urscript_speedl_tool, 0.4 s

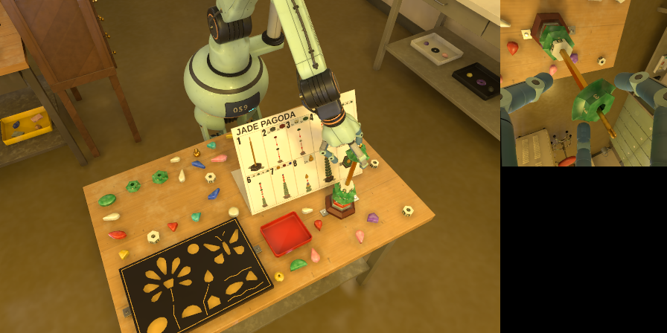R 263 763 620, 46 89 -4, 89 -46 -5, 78, tips 0 -47 147, 41 23 146, -41 24 146. Base. Camera 1029, -1 79 61, 100 2 0

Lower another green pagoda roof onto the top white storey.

speedl(in_tool([0.002, -0.016, 0.033, 0.00, 0.00, 0.00]), a=5)
rq_move(116)
set_thumb([0.000, 0.000, 0.000])
set_index([0.000, 0.000, 0.000])
set_middle([0.000, 0.000, 0.000])
set_base([0.000, 0.000, 0.000])
